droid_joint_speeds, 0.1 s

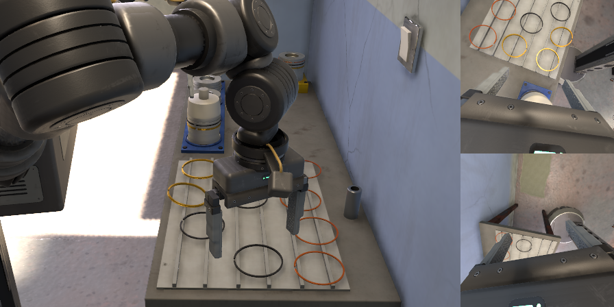R joints 149 51 -137 120 -77 30 -138, 418 -402 271, 0 0 -100, -97 -26 0, 110. L joints 116 64 -116 103 -60 38 -135, 481 349 185, -2 -59 -81, -100 4 0, 109. Torso joints 691. Base. Camera 270 -943 700, 17 86 -47, 98 -19 2

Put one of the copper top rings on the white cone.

[-0.02, 0.01, -0.01, 0.01, 0.02, -0.03, 0.01, 0.00, -0.32, -0.38, 0.15, 0.20, 0.47, -0.37, 0.60, 0.01, 0.012, 0.000, 0.000, 0.00]
